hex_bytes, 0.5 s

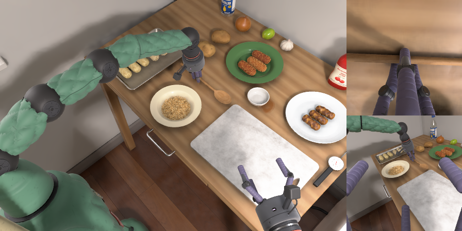R 152 721 312, -25 7 97, 90 -34 26, 102. L 29 1002 855, 12 99 10, 94 -8 -34, 18. Camera 1016, -6 83 55, 100 7 0

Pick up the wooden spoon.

7FE80380580080080000085D76D57D88885281AFFF
